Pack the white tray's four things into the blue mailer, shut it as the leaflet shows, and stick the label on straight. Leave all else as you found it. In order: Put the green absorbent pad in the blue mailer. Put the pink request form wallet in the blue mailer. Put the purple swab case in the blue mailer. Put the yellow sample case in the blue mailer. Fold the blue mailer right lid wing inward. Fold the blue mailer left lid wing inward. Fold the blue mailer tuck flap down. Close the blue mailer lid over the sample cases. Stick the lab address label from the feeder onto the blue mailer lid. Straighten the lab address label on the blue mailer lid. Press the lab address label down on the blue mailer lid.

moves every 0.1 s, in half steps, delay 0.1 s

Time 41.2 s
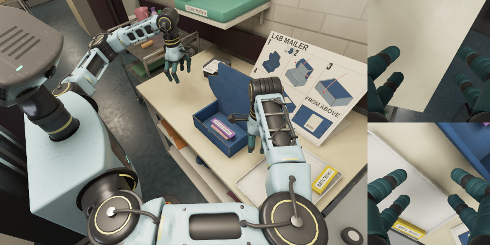C547 R544642342500600500504500600050t519467631i519534631m481533631r481467631e525594268 L476617428500600499442499419066t519541631i519459631m481459631r481541631e403581440

R612516433497432499500e497496475
R619520447499432498500e499496496
R624520458499434498500e503496522
R626522464501434497500
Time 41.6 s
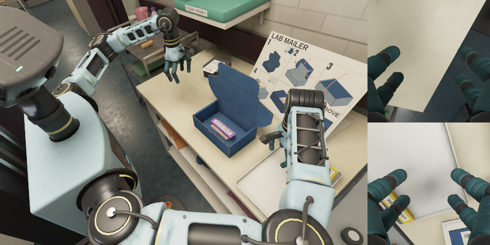C547 R561645333499600500469500595050t519467631i519534631m481533631r481467631e525593266 L476617428500600499442499419066t519541631i519459631m481459631r481541631e403582440

R618520467501438497500
R606520471499444496500
R579514477499458496500
R545506488
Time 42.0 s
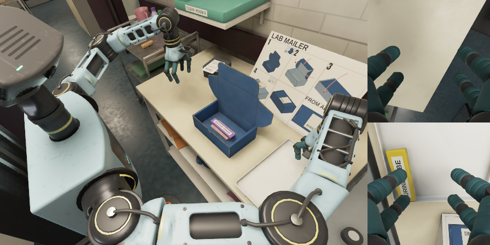C547 R581648328499600500438499578050t519467631i519534631m481533631r481467631e525594274 L476617428500600500442499419066t519541631i519459631m481459631r481541631e403581440

hold
hold
hold
hold
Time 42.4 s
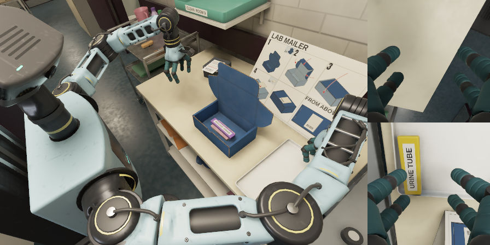C547 R583648328500600500436500577050t519467631i519534631m481533631r481467631e525593276 L476617428500600499442499419066t519541631i519459631m481459631r481541631e403581440

hold
hold
hold
R496498501
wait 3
